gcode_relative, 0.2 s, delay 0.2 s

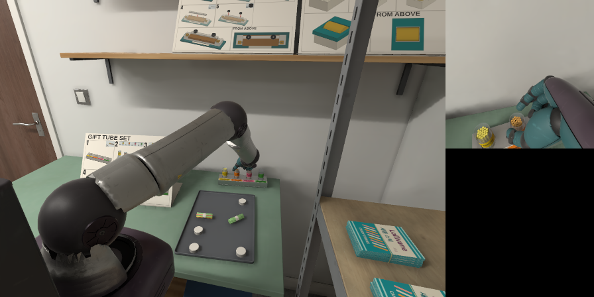R 809 -114 88, 30 56 -78, 89 -45 2, 18, tips 15 24 125, 15 71 126, 6 43 74, -10 41 65, -22 40 59. Base. Camera -158 -270 612, 89 21 -40, 23 -97 1

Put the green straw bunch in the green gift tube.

G91 G1 X-15.9 Y-4.6 Z18.9 A-0.3 B0.4 C3.5 S18.0
